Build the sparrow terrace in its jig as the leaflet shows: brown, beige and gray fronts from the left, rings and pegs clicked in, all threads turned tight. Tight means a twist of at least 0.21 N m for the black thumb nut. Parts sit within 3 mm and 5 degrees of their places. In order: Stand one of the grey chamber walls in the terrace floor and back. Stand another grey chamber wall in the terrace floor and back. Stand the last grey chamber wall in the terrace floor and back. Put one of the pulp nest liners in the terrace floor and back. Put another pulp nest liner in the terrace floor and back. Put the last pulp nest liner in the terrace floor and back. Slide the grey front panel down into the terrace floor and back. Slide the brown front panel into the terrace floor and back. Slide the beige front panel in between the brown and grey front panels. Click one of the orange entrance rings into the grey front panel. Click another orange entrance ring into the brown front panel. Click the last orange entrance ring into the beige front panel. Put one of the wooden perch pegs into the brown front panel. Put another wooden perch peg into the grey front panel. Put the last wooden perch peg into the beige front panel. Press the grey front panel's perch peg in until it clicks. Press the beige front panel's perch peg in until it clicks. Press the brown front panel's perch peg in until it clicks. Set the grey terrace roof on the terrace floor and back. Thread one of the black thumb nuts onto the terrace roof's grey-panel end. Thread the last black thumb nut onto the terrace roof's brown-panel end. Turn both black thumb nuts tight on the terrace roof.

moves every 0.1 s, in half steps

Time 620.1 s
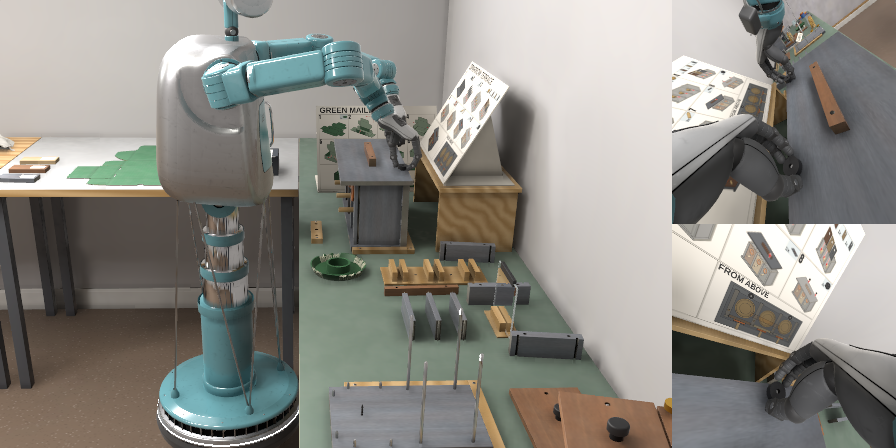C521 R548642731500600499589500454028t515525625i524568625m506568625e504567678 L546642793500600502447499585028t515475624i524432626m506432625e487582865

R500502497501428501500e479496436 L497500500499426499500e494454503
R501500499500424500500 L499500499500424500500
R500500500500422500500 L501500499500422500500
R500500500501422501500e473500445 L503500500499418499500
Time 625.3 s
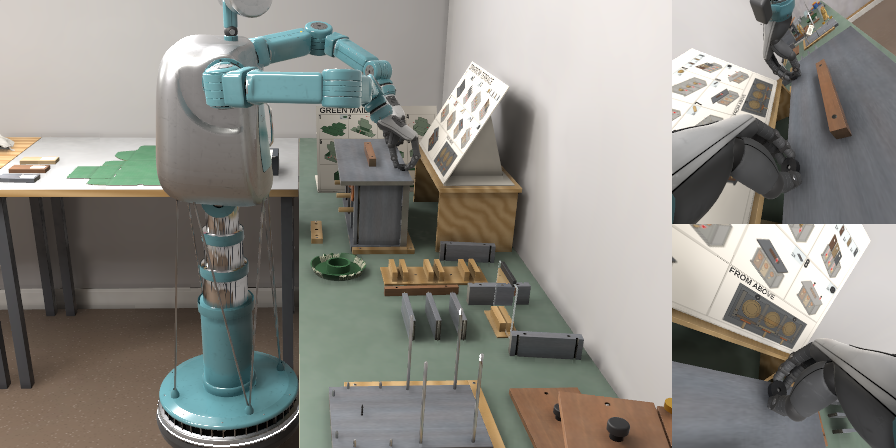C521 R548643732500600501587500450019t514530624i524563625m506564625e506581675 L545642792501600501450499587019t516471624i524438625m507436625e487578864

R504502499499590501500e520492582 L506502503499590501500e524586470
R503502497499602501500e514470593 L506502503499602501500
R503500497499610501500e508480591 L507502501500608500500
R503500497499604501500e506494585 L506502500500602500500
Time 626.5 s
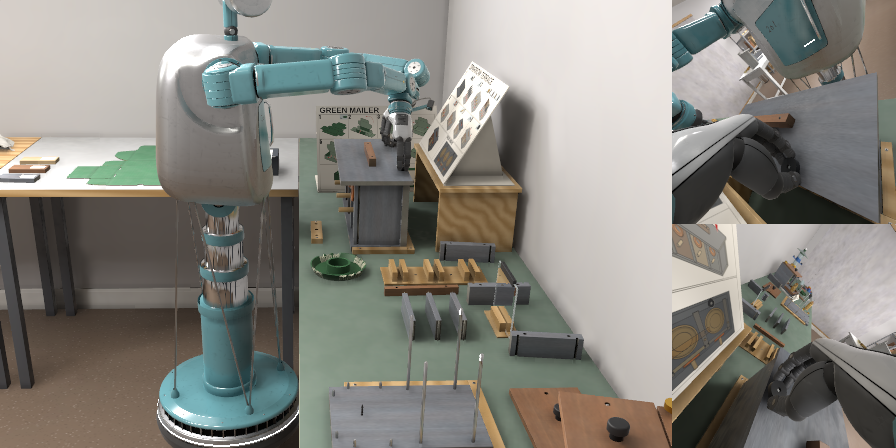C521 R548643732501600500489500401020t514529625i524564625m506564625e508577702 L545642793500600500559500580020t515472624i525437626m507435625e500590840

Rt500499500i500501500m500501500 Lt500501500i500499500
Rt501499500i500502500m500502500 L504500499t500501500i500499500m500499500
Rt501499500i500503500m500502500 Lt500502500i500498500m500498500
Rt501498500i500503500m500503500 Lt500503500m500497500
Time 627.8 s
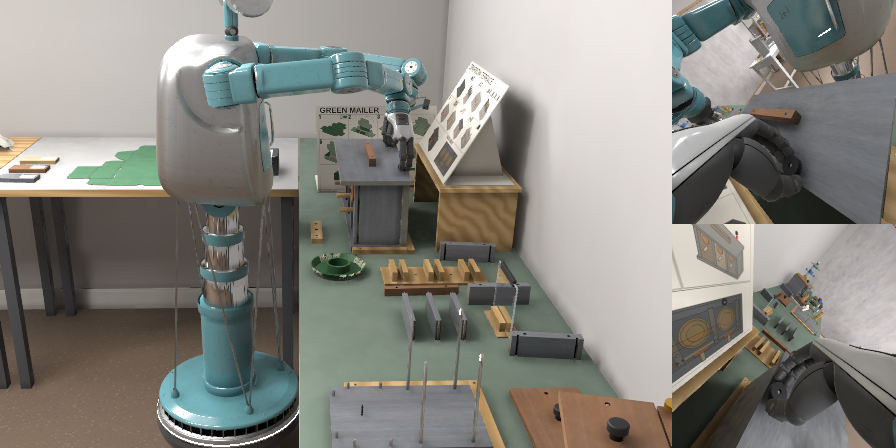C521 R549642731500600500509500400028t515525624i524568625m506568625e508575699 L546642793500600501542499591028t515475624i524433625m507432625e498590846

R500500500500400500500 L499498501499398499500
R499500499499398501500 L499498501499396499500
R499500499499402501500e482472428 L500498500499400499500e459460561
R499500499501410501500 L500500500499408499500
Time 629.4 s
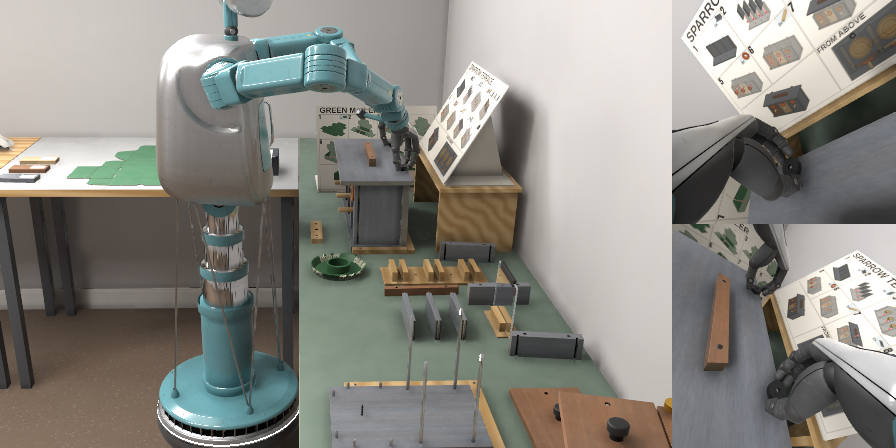C521 R548642732500600499561501579028t515525625i524568625m506568625e495569657 L546642793500600500408500461028t515475624i524432625m507432625e496577850

R499500499500426500500e509596489 L501500499500426500500e527504436
R500500500500420500500e516592510 L501500499500420500500
R500502500500410500500 L500500500500412500500e523506426
R500500500500396500500 L500502500500398500500e519502419
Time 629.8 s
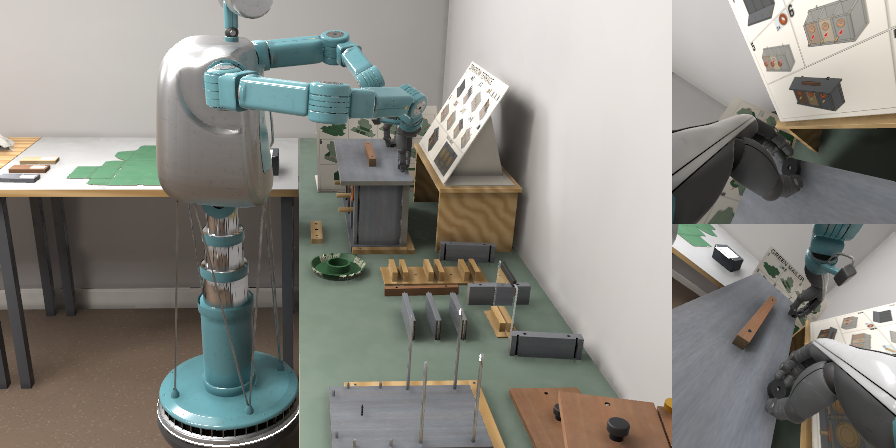C521 R548643731500600499508501600028t515525625i524568625m506568625e499586659 L546642793500600500444500417028t515475624i524432625m507432625e501579836

R499498501500398500500 L500500500501402499500e513494422
R499500501500414500500 L500500500501416499500e507494436
R500500500500444500500 L500498500500446500500
R500500500500474500500 L500500500500476500500e500498483
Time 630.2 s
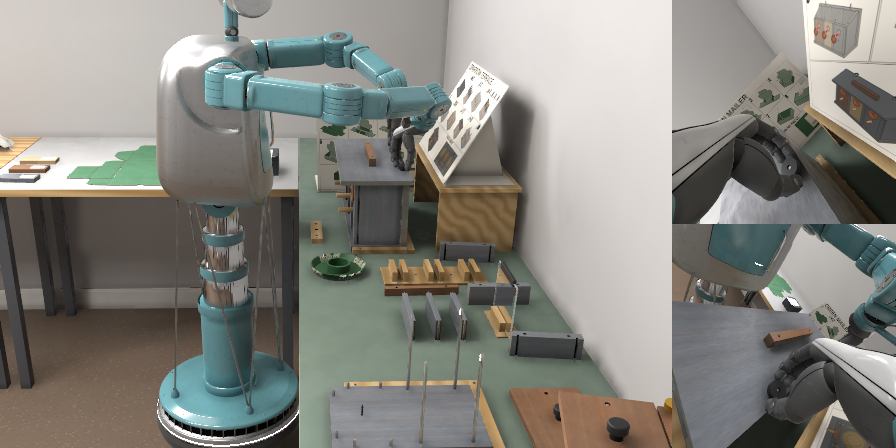C521 R548642731500600501450499587028t515525625i524568625m506568625e505589674 L546642793500600500500500400028t515475624i524432625m507432625e503578823

hold
R500500500 Lm499499500
hold
Rt500505500i500497500m500497500 Lt500498500i499503500m500503500
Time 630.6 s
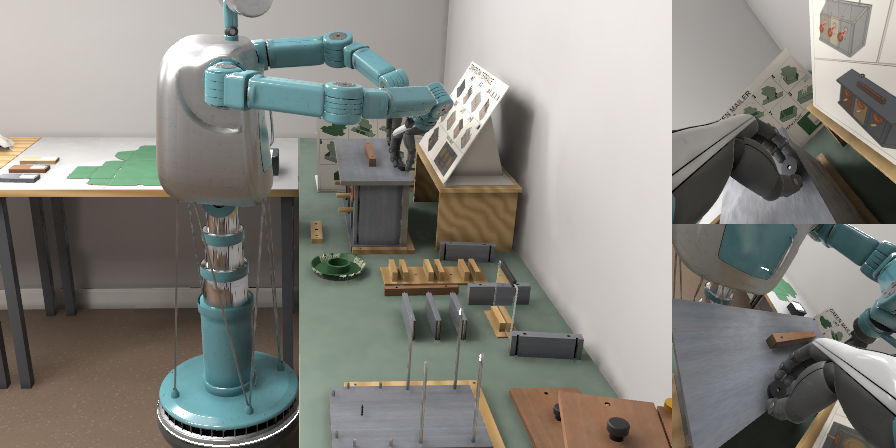C521 R548642731500600500447500585028t515525625i524568625m506568625e506589675 L546642793500600501503501400028t515475624i524432625m506432625e503578822

Rt500506500i500496500m500495500 Lt500496500i499505500m500505500
Rt500506500i500496500m500495500
Rt500502499i499500500m500499500 Lt500501500i500505500m500501500
R500502500t501513496i499495499m500495498 Lt499500500i501500500
Rt502524491i498490496m500490495 Lt501488497i499505498m500506497
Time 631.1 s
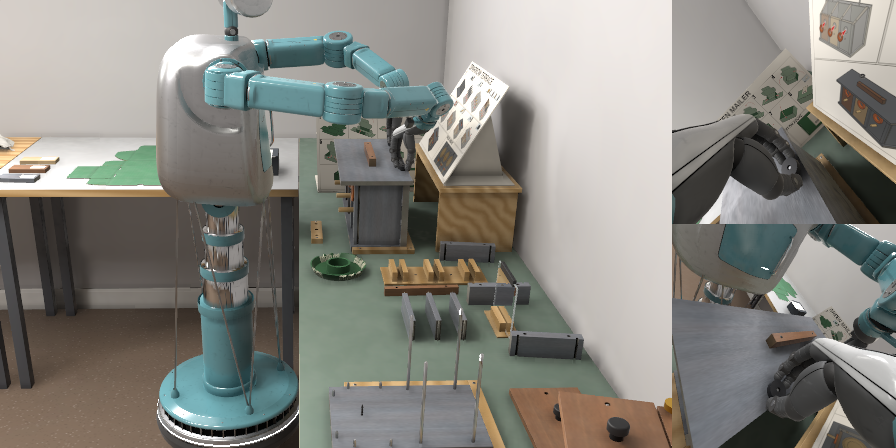C521 R548642731500600500448500585022t515528625i524566625m506565626e506589675 L546642793500600501503501400024t515474624i524436626m506434626e503578822

Rt503531488i498485495m499486494 Lt502476493i498509497m499511496
Lt503470489i498513495m499515494
L500500500
Rt504521493i498489497m500491497 L499502501i498514495
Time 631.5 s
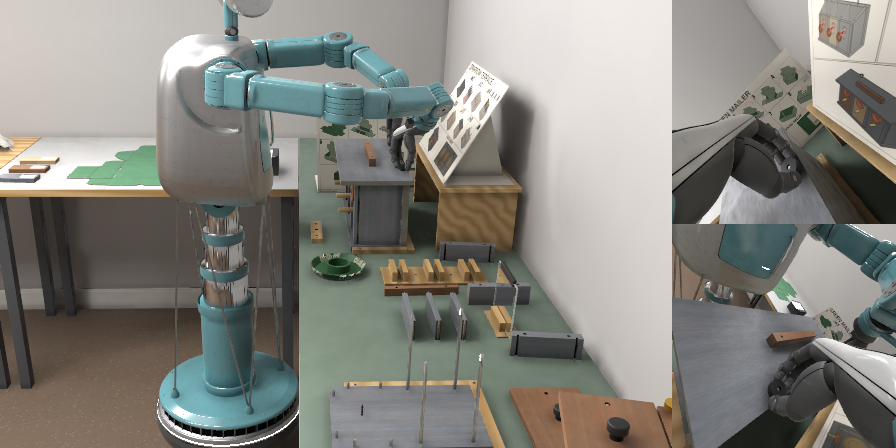C521 R549643731500600500448500585019t514530624i524565625m505563625e506589675 L546642792500600501502501400019t516471624i524438625m506436625e503578822

R499502501499506499500t504522493 L499502501500506500500i498513496
R499502501499530499500t504525491i498488496m501490496 L499502501500528500500t502476492i498511497m500513495
R499502499500558500500t504528489i498486496m500489495 L499502501500556500500t502474490i498512496m500514494
R499502499500584500500t505529488 L499502501500584500500t501472489i498513496e490474555
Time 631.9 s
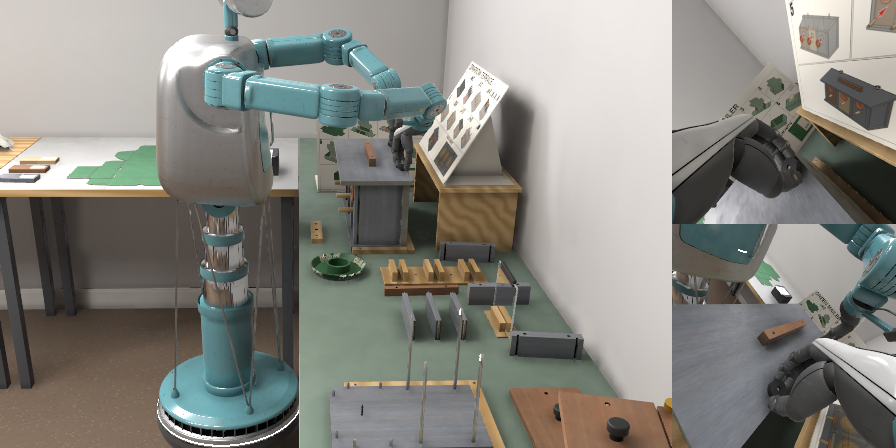C521 R549643731500600499474501596019t514530624i524565625m506563625e503589669 L546642792501600500475501403019t517471624i524438625m507436625e503577826

R500502500500600500500m500488494 L501502501500600500500
R500502500501598499500i497486495m500488495 L500502503501598501500e480472571
R499502501501588499500 L500502503501588501500
R499502501500582500500 L500502503500582500500
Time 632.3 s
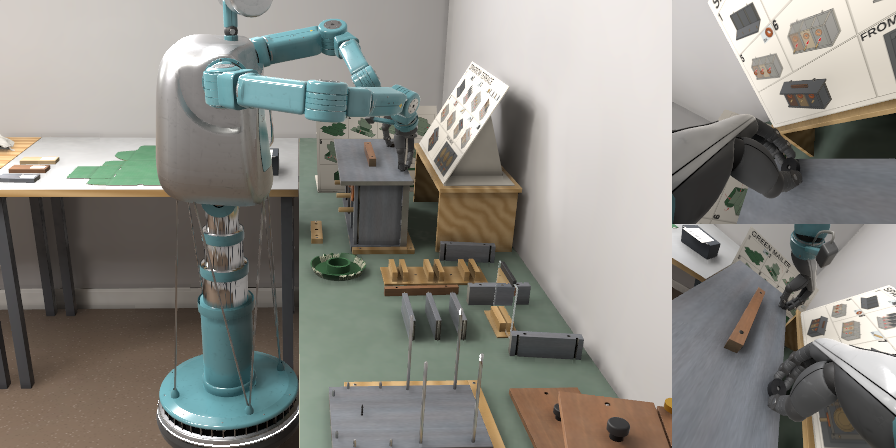C521 R548643731500600499533501594019t515531624i524565625m506563625e496584655 L546642792501600501425501434018t517471624i525439625m507436625e499571839

R500502503501580501500 L500502503499580501500e474490568
R500502503501578501500e496484496 L501502504500578500500
R500502503500580500500 L501502504500582500500
R501502501501586499500 L501502504501588501500
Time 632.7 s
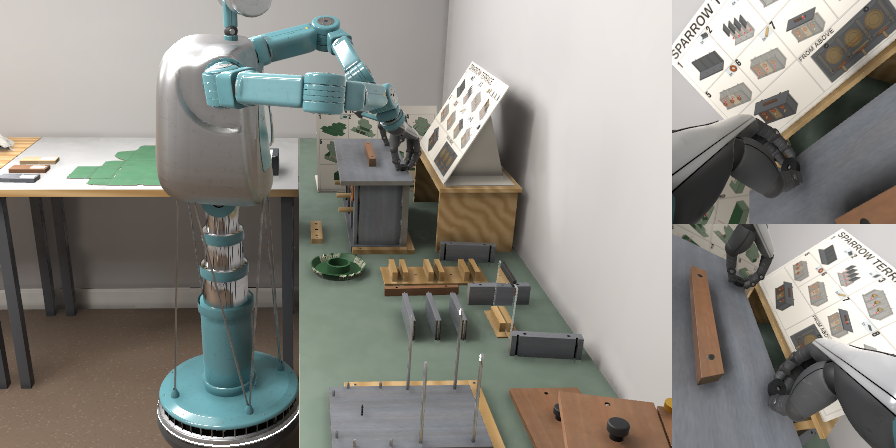C521 R548643731499600499583501556019t515531624i524565625m505563625e495580654 L545642792500600501400500494018t517471624i525439625m507436625e493570853

R503500503500590497500 L501502504501590501500e466498554
R503500503499586499500 L503504503500586500500e470492541
R503500503500582500500 L501504504499580501500e479486524
R504500501500578500500 L501502504499576501500
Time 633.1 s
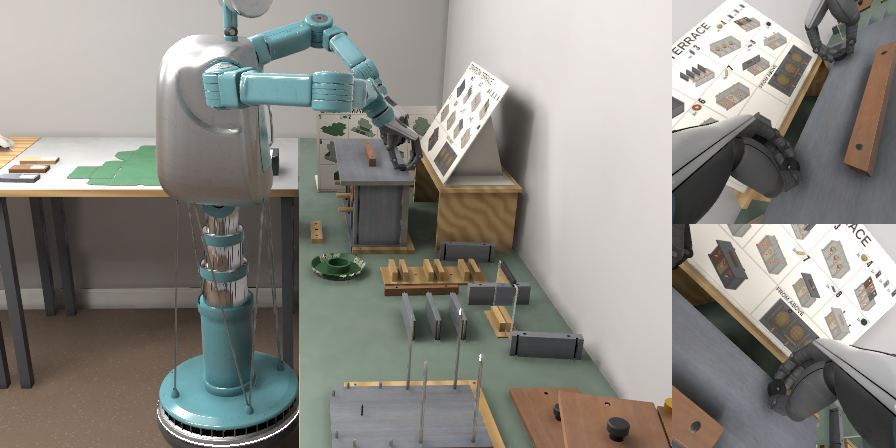C521 R548643731500600500600500499019t514530624i524565625m505563625e500580661 L545642792500600501414499552018t517470624i525438625m507436625e488568861

R504500501500572500500e528502559 L504502504500570500500
R504500501499568499500 L506502503500568500500e499538516
R504500501499568499500 L506502503500566500500e501570516
R506500500499576501500 L506502503500574500500e507592507
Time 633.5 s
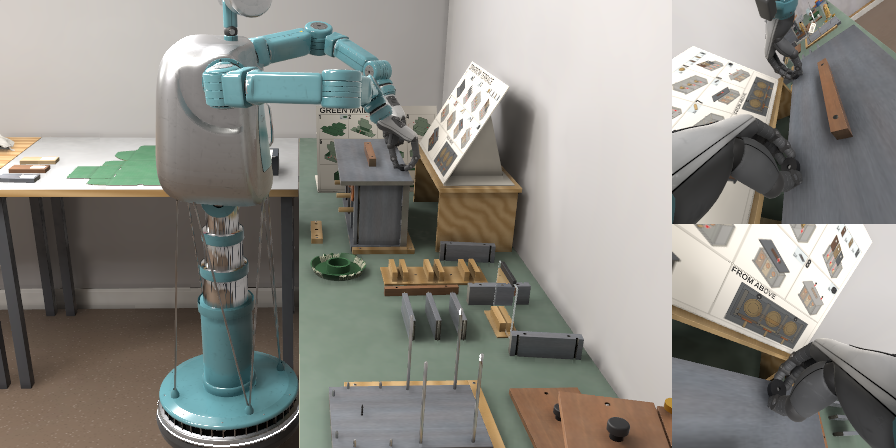C521 R548643731500600500587500451019t514530624i524565625m505563625e505581673 L545642792500600501449499586018t518470624i525438625m507436625e487575864

R506500500499584501500 L506502503500582500500t499472489e517594486
R506500500499592501500e518498581 L506502503499592501500
R506500500499602501500e513472592 L506502503499602501500
R504500499499602499500e507476586 L504502501500602500500
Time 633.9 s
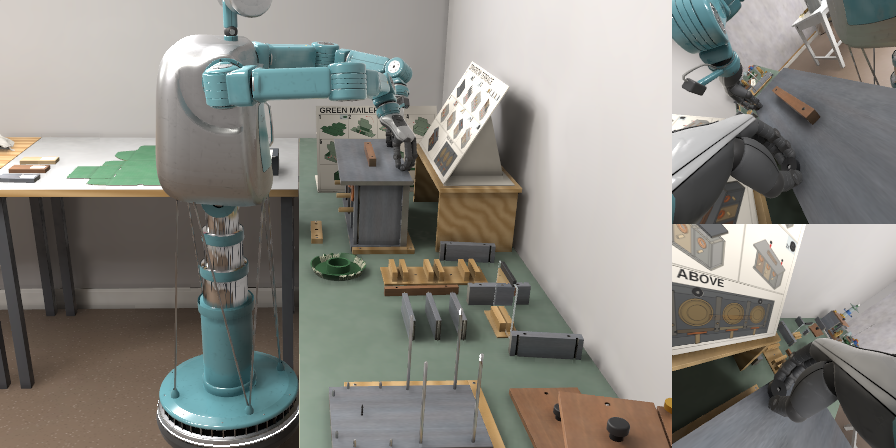C521 R548643732500600500538500407019t513530624i523564625m505563625e508580689 L545642793500600501514499599018t518470624i525438625m507436625e493589857

R504500499499588499500e503488571 L506502500500588500500
R504500499500566500500e500492551 L504502499500564500500
R503498497499536501500 L504500499500534500500
hold
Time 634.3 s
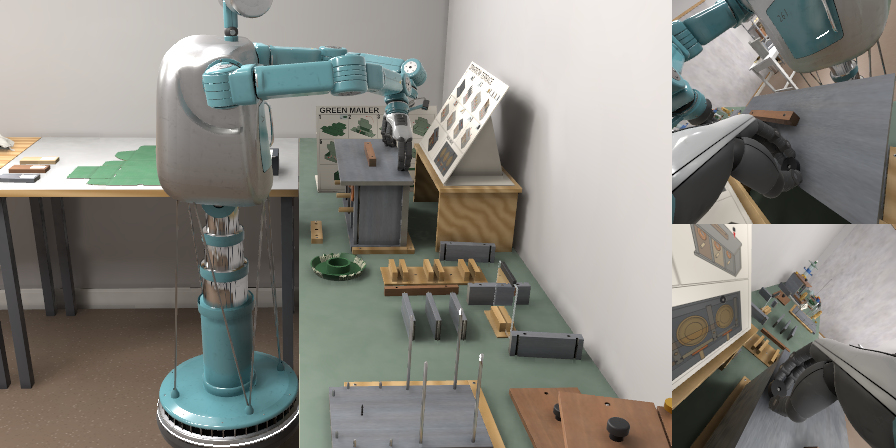C521 R548643732500600499500499400019t512530624i523564625m505563625e509578700 L545642793500600500550500587018t518470624i525438625m507436625e499590844

Lt498473489i497513495m499514495
hold
Rt508529489
hold
hold
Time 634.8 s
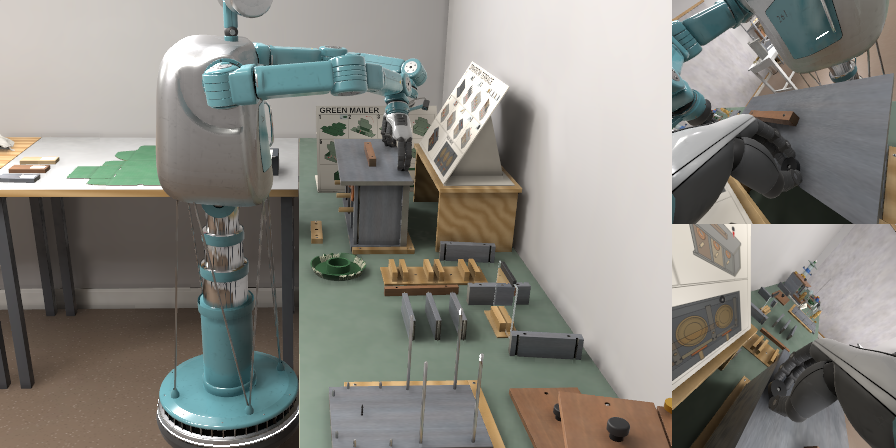C521 R548643732500600499500499400019t513530624i523564625m505563625e509578700 L545642793500600500550500587018t518470624i525438625m506436625e499590844

Rt505518494i499491497m500493497 Lt498483495i498508497m500509497
Rt500503500i500498500m500499500 Lt500497500i500501500m500502500
R504498496t498500500i500501500m500501500 L504500499t500501500i500499500m500499500
R503498497t498499500i500502500m500501500 Lt500501500i500499500m500498500
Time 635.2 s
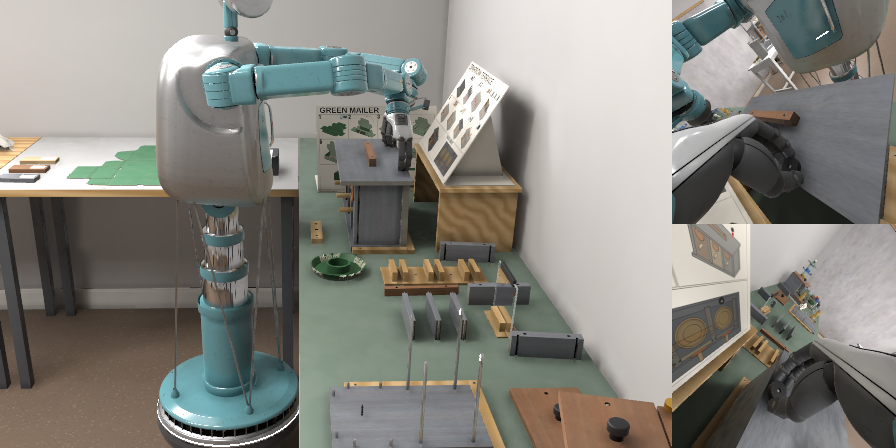C521 R548643731500600499500499400022t513527625i524565625m505564625e509578700 L545642793500600500550500587021t519472625i525436626m507435626e499590844

R501498499501500501500t500500499i500503500m500502500 Lt499501499i500499499m500498499
Rt501500499i500504500m500503500 Lt499502500i500498500m500498500
Rt501500499i500501500 Lt499503500i500498500m500497500
R500500500i500499500 Li499498500m500498500
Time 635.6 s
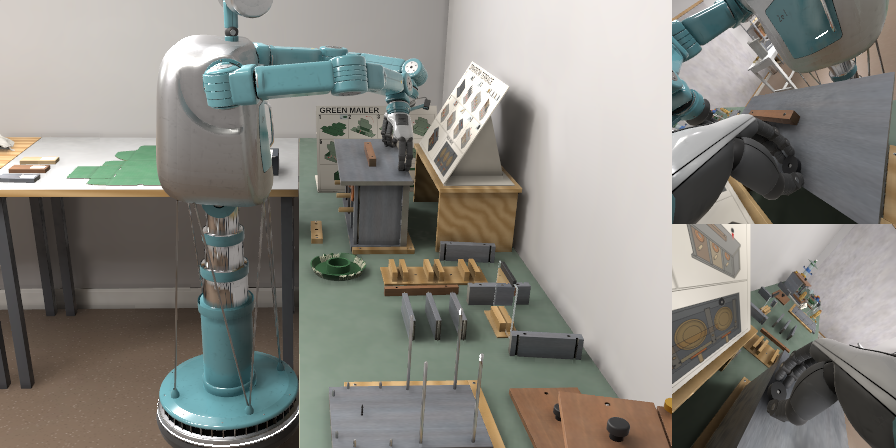C521 R548643731500600500500500400027t513525624i524567625m505567625e509578700 L546642793500600501550499586028t518475624i525433625m507431625e499590844

Lt500501500m500499500
hold
R500500500500494500500 L500500500500494500500
R500500500500480500500 L500500500500480500500t499500500
R500500500500464500500 L500500500500464500500t498500500
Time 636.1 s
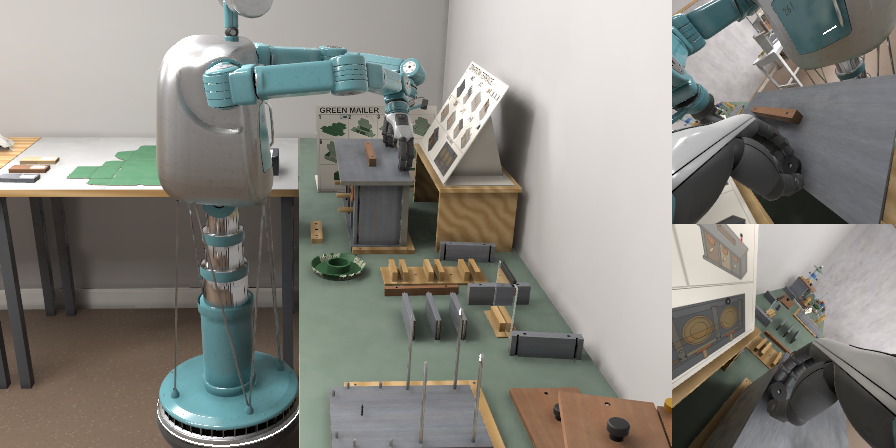C521 R549643731500600500506500400027t513525624i524566625m505568625e509577699 L546642793500600501545499589028t518475624i524432625m507431625e498590846

R500500500500448500500t500501500 L500500500500448500500
R499500499500442500500 L500500500499442499500t498500500i499499500
R499500499500448500500e496480467 L499500501499448499500
R500500500500464500500 L497498500499462499500
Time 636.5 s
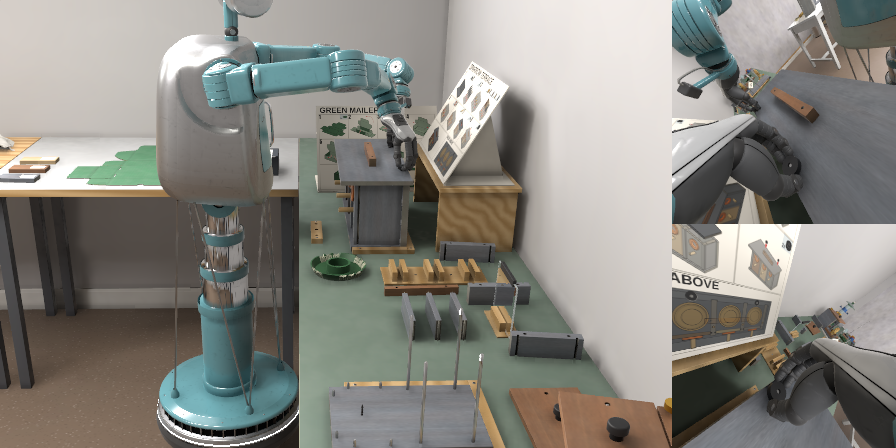C521 R548643731500600500546500411027t513525624i524566625m505568625e508574691 L546642793501600501505499600029t515475624i524432625m507431625e493590856

R500500500500482500500 L500498500
L501500499499494501500
hold
Rt499501500 L500500500
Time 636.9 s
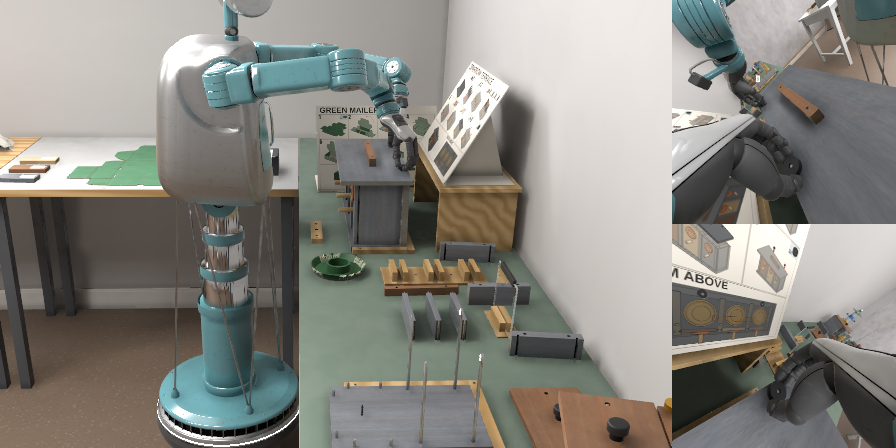C521 R548643731500600500550500413027t513525624i524566625m505568625e508573690 L546642793500600500500500600029t515475624i524431625m507431625e492590858

Rt502500500m501499500 Lt500499500i500501500m500502500
Rt502499500i500497500m501495500 Lt500496500i500504500m500505500
L500502500m500505500
Ri500497500m500495500 Lt500496500i500504500m500505500
Ri500497501m500500499 Lt500498500i500501500m500502500
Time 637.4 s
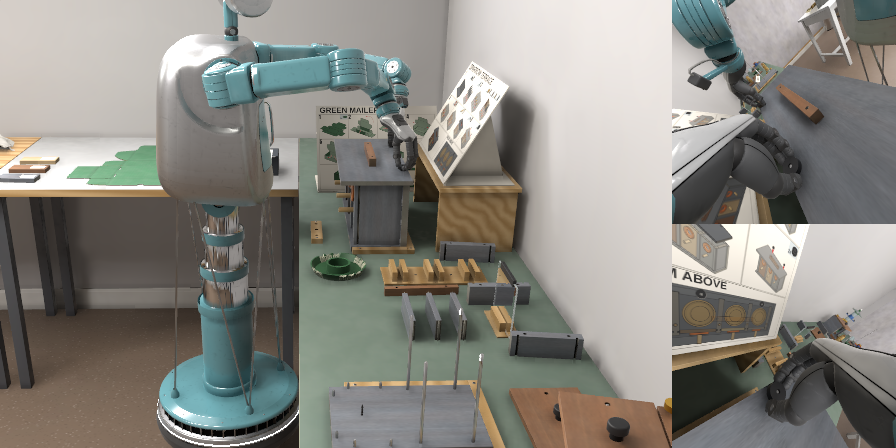C521 R548643731500600500550500413025t515524624i524564625m506563626e508573690 L546642793500600500500500600023t515473625i524435625m507436626e492590858

Ri500497501m500501500 Lt501487496i499506498m499506497
Ri500496500 Lt502476492i499511497m499511495
Rt501508499i499496498m500496499 Lt503471489i498514496m499513494
Rt502517496i498492497m500491497 Li498514495
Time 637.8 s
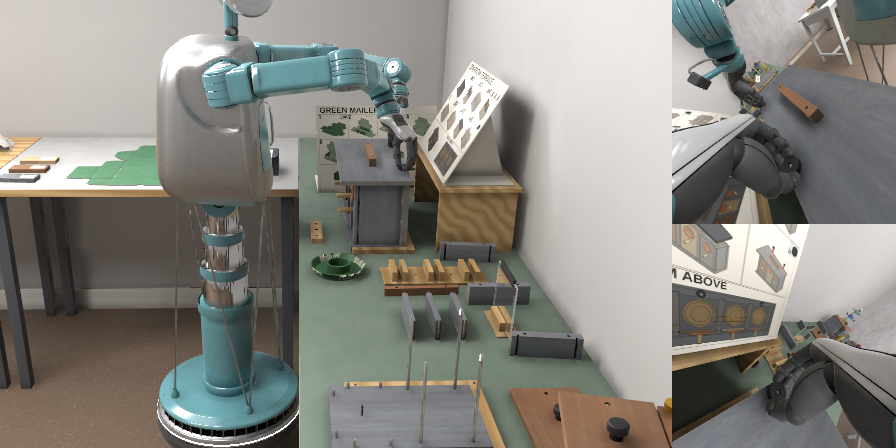C521 R548643731500600500550500413023t515525624i524562626m506564625e508573690 L546643793500600500500500600019t515471624i524435625m506437625e492590858

Rt501514497i499493497m500492497 Lt503472489i498515495m500513494
Rt501514496i499492497
Rt501517496i499491497m499492497
R500502500t502518495i498491497m499491496
L499502499
R500502500
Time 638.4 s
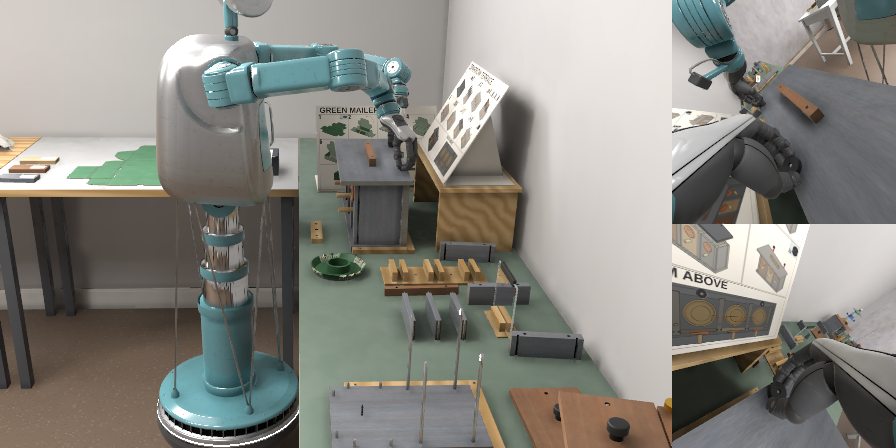C521 R548643731500600500550500413020t515527624i524561625m506562625e508573690 L546643793500600500500500600019t515470624i525436625m507438625e492590858

Rt501518495
R500504500 L499504499500502500500
R500504500500506500500t501521493i499489496m500490496 L499504499500508500500
R500504500499512501500t502524492i498488496m500489496 L499504499500514500500
R500504500499518501500t502526490i498486495m500488495 L499504499501520501500
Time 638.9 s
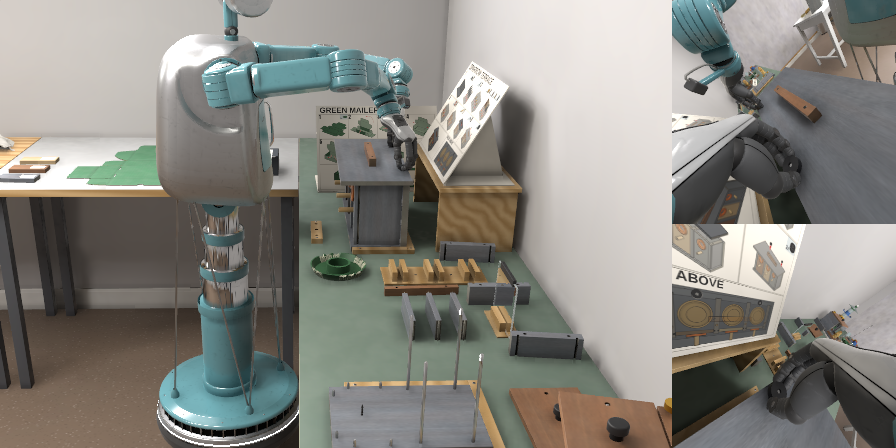C521 R548643731500600499545499411019t514528624i524561625m506562625e508573691 L546643793501600500506500600019t515470624i525436625m507438624e492591857

R500502500500524500500 L497504500501524501500
R500504500500528500500m499487494 L497504500500528500500
R500504500500528500500t504526491i497488495 L497504500500530500500
R497502500500528500500 L497504500501530501500
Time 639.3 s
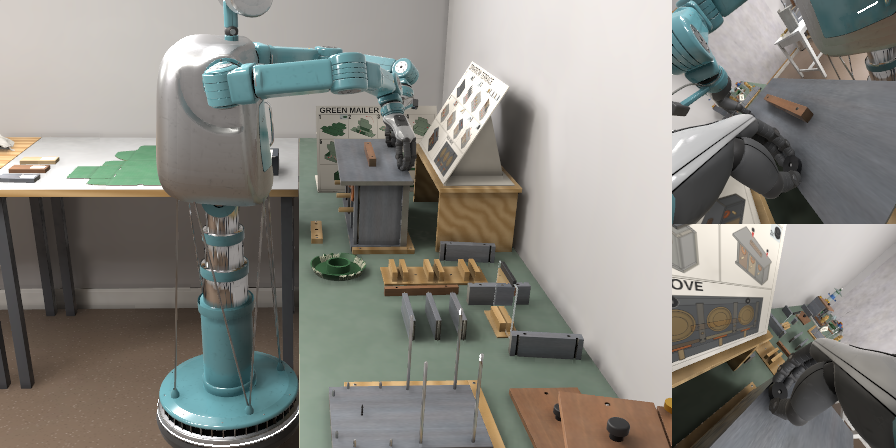C521 R549643731500600499529499404018t511528623i524560625m506563625e508575695 L546643793501600500522500597019t516470624i525436625m507438624e495591853

R499502499500528500500 L497504500503528500500
R497502500500528500500t507526491i498488496 L497504500501528499500t502472489m499512495
R497502500500528500500 L499504501500528500500
R497502500500526500500e501506518 L499504501501526501500
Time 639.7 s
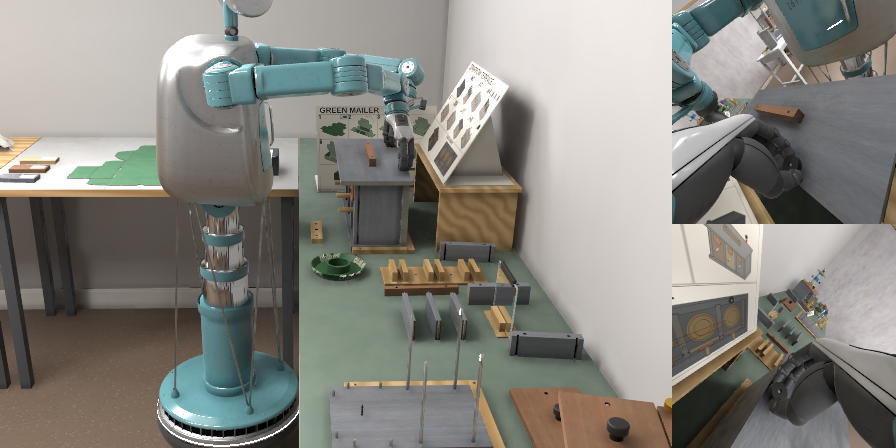C521 R549643731500600499508499400018t512528623i524560625m505562625e509578698 L546643793501600500543500590018t519470624i525436625m506439624e498592847

R497502500500520500500 L499502501501522501500
R499502501500512500500
Rt508526491 L497502500500506500500t498473490i497516495m500510496
hold
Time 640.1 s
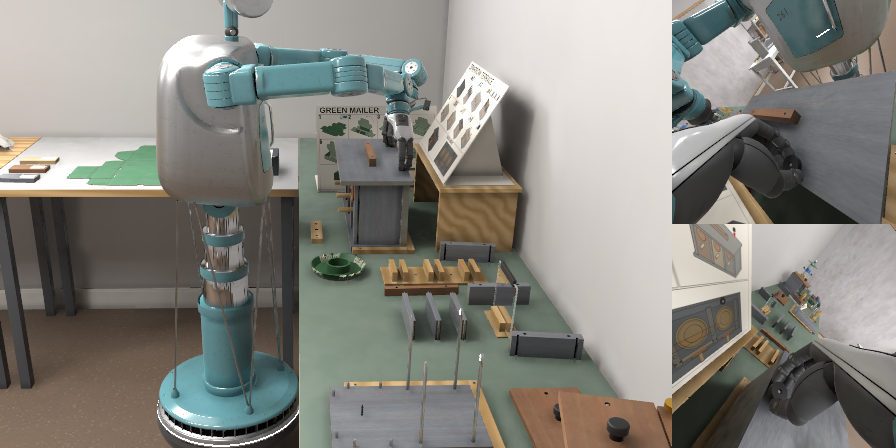C521 R549643731500600499500499400018t512528623i524560625m505562625e509578700 L546643792501600500550500587018t520470624i524436625m505439624e499592844

hold
Lt496473489i497516494
hold
Rt509526491
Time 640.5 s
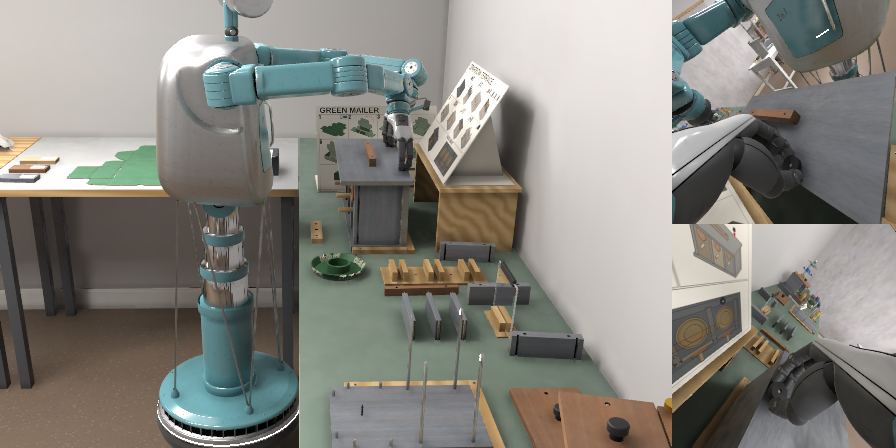C521 R549643731500600499500499400018t512528623i524560625m505562625e509578700 L546643792501600500550500587018t519470624i524436625m505439624e499592844

L499504501
hold
Rt505516496i498492498m500492497 L499502501t497483495i499510497m501506498
R500500500t500503500i500499500m500499500 L499500501t499497500i500502500m500501500
Rt500499500i500501500m500501500 Lt500501500i500499500m500499500e500492500
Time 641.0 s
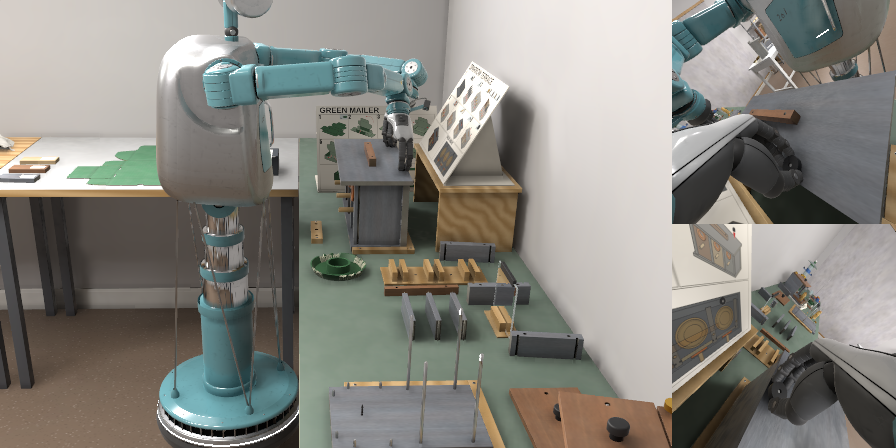C521 R548643731500600499500499400020t512527624i525561625m506563625e509578700 L546643792501600500550500587019t519471624i524435625m505438625e499592844

R500498500t500499500i500501500m500501500 L499500501t500501500i500499500m500499500
R499498501500494500500t501499499i500502499m500502499 L499498501500494500500t500501499i500498499m500498499
R499498501500478500500t501498500i500502500m500502500 L500498500500478500500t500502500i500498500m500498500
R500498500500460500500i500503500m500503500 L500498500500458500500m500498500
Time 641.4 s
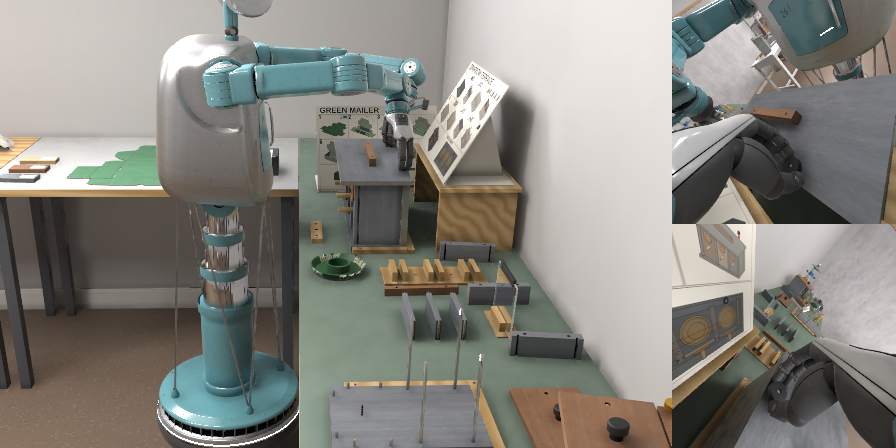C521 R548643731500600499507499400024t512525623i525563625m506565625e509577699 L546642792500600500544499590024t519474624i524433625m505436625e498591846

R500498500500442500500m500502500 L499500501500442500500t500501500
R500500500501436501500t501500500i500503500e496476459 L499500501500436500500t499501500m500498500e469492562
R500500500501444501500i499503500 L500500500499444499500m500498500
R500500500500460500500t502501500m501501500 L500498500499458499500t499500500
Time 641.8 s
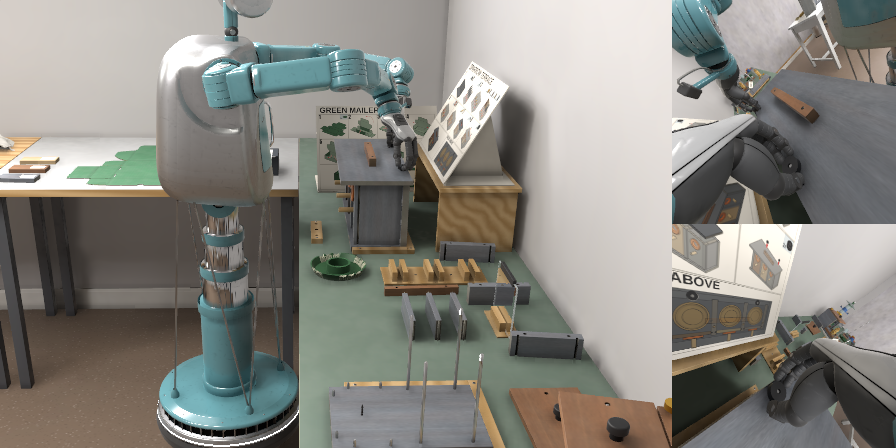C521 R548642731500600500547500412028t513524624i525567625m506567625e508573691 L546642793501600501504499600027t518475624i524432625m505434625e492590857

R500500500500478500500 L500500500t498500500m501499500
L500502500499494501500t498500500m501499500
Lt498500500
Rt501500501 Lt498500500
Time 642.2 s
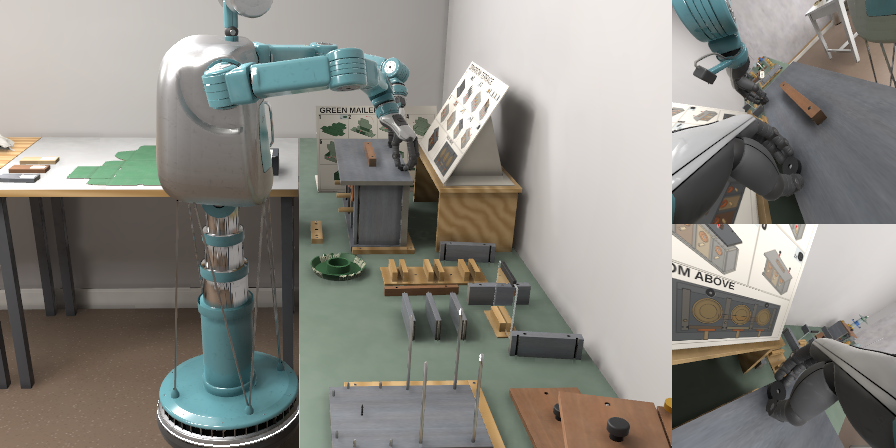C521 R548642731500600500556500417028t514525624i524568625m507568625e508572689 L546642793500600500494500600028t517475624i524432625m506432625e491590860

Ri500499500m500499500 Lt499499500i500502500m500501500
Rt501503500i500496500m500496500 Lt499496500i500506500m500504500
R500502500t500505500
Rt500505500i500496500m500496500 Lt500499500i500506500m500504500
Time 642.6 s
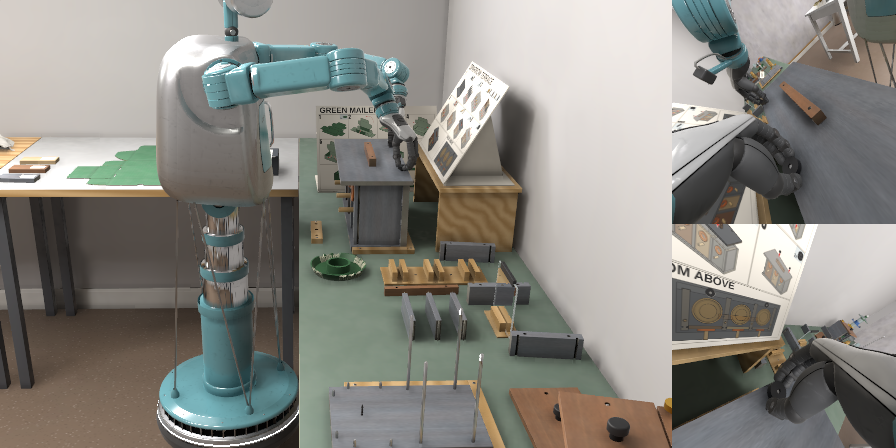C521 R548643731500600500555500417023t515527624i524565625m507565625e508572689 L546642793500600500494500600023t515473624i524436626m506435625e491590859

Rt500499500i500495500m500496500 Lt500501500i500501499m500504500
Ri500498500m500501500 Lt500497499i499503499m500501500
Rt501510498i499497499m500497499 Lt501485496i498508498m500505498
Rt502523493i498493497m499492496 Lt502474492i498513496m500509496
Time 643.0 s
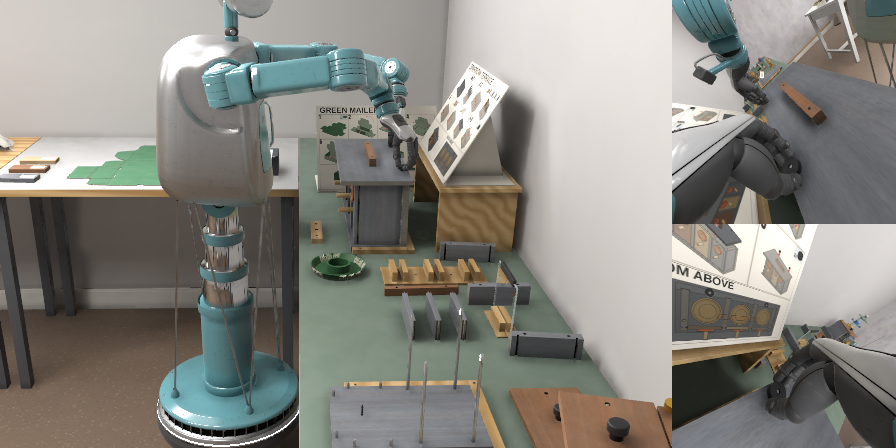C521 R548643731500600500555500417022t515527624i524563625m507564625e508572689 L546642793500600500494500600020t515472624i524437626m506437625e491590859

Rt502526492i498490497m499489496 L501500501t502474491i498514495m500510495
Rt502521493i499491497m499491496 Lm499511495
Ri499490497 L500502500i497515495
R501502499t502522493m500490497 Lt502480494i497512497m499509497
Rt502523492i498489496m500490496 Li497512496
R501504499t503525491m500489495 L501504499
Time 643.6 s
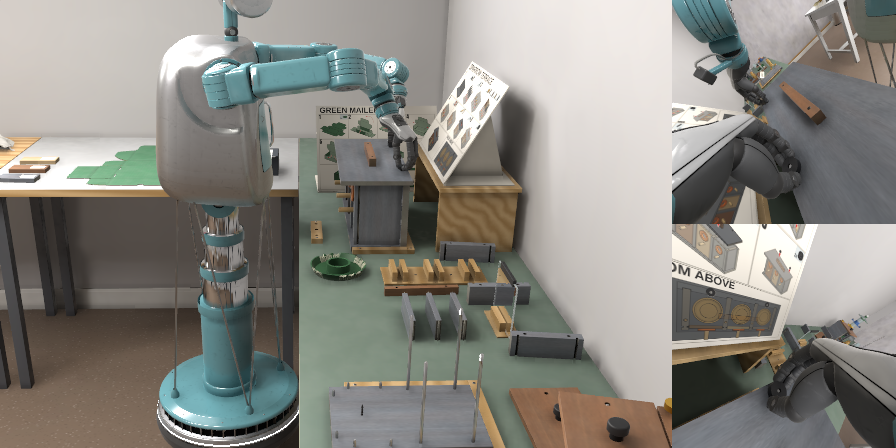C521 R548643732500600500555500417019t515529624i524562625m506563625e508573689 L546643793500600500494500600019t515472624i524437626m505438625e491590860

Rt503528490i498487496m500488495 Li498513496
R501504499500506500500t503529489m500488495 L501504501501506499500t502476492i498514496m500509496
R501504499500514500500 L501504501500514500500t502473490i498515495m500510495
R501504499500522500500 L503504500501522501500t503471489i497517494m500512494
R501504499500528500500 L501504499501528501500
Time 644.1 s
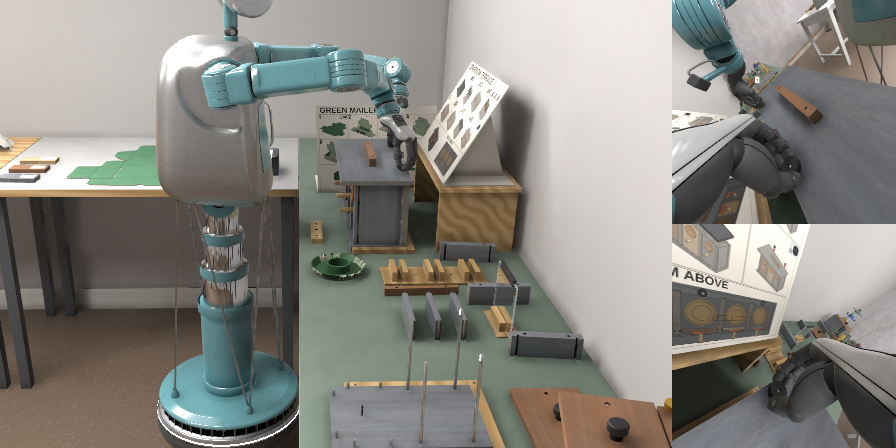C521 R548643731500600500548500412019t514529624i525561625m507563625e508573691 L546643793500600500503500600018t516471624i524437626m506438624e492591857

R501504499500530500500 L500504500500530500500t501472489
R500504497500532500500 L500504500500532500500m500511495
R499504499500532500500t508529489m499487495 L500504500500532500500
R499504499499532501500 L500504500500532500500
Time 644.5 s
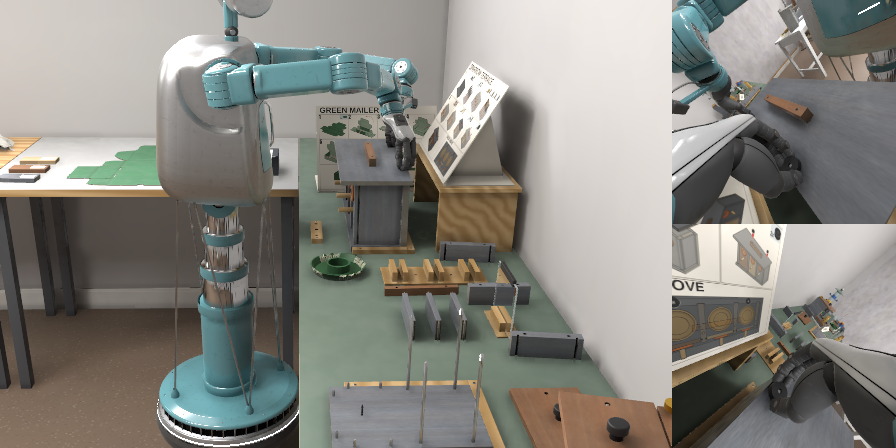C521 R549643732500600500530500405018t511529624i525561625m507564625e508576695 L546643793500600500522500598018t518471624i523436626m506439624e495592852

R499504499499532501500e501506524 L500504500503532500500e517494466
R499504499500532500500t510529489m499486494 L500504500503532500500t497472489
R499504499500528500500 L499504501500528500500
R499504499500524500500 L499504501500524500500
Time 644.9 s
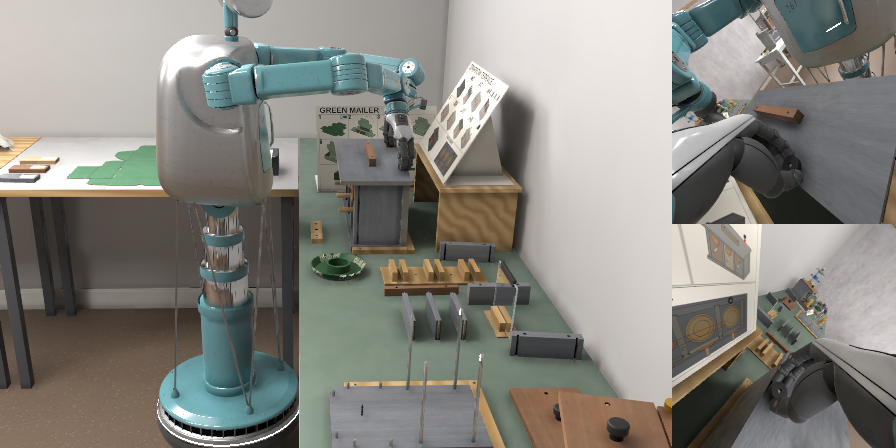C521 R549643731500600500507500400018t511529624i525561625m507564625e509577699 L546643793500600500544500590018t519471624i523436626m505439624e498591846

Rt511529489 L499504501500516500500
Lt495472489
Rt512530488i496488495
hold
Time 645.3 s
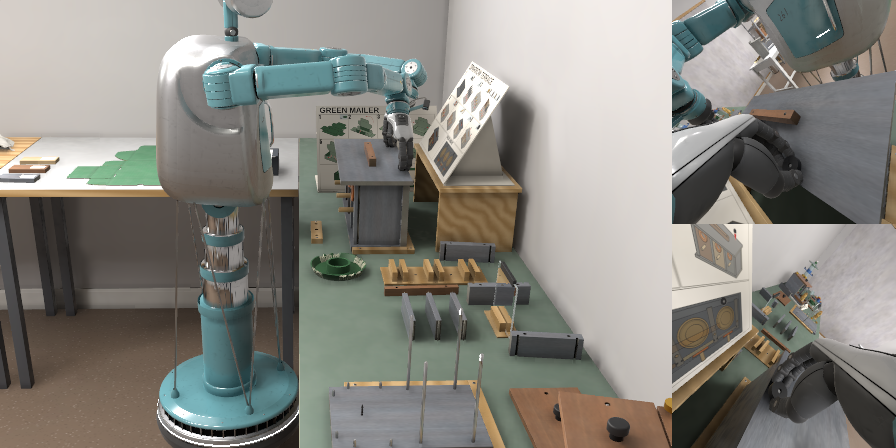C521 R549643731500600500501500400019t511529624i525561625m508564625e509578700 L546643793500600500549500587018t519471624i523436626m505439624e499591844

hold
R499502499t508519495i498492498m499491497 L500502500t496483495i499511497m500506498
R499500499t501503500i500498500m500498500 L500500500t499497500i500502500m500501500
Rt500499500i501500500m500501500 Lt500501500i500499500m500499500
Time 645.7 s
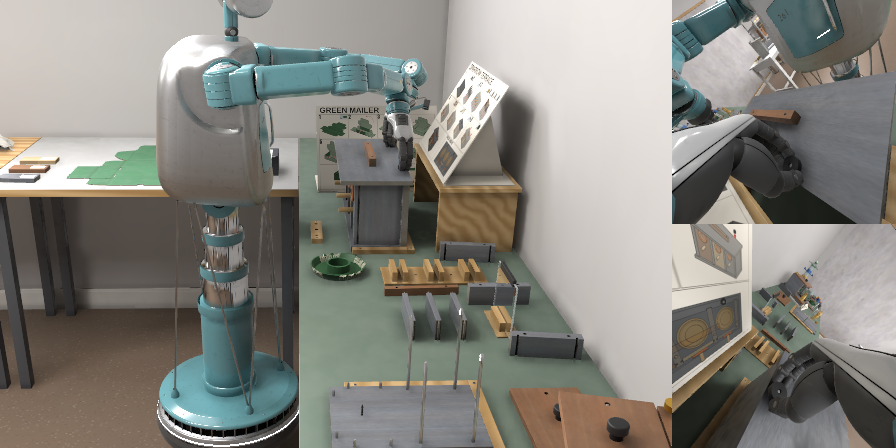C521 R549643731500600500501500400021t511527624i524562625m508564625e509578700 L546643792500600500550500587020t519472625i524435627m505438625e499591844

R499500499t500499500i501501500m500502500 L499498501501500499500t500501500i500499500m500499500
R499498501500486500500t500499500i500502500m500502500 L499498501500484500500t499502499i499498499m500498499
R499498501500466500500t501499500i500503500m500503500 L499500501500464500500t499502500i499498500m500497500
R500500500500446500500t500498499i500504499 L499500501500446500500t499503500i499497500m500497500
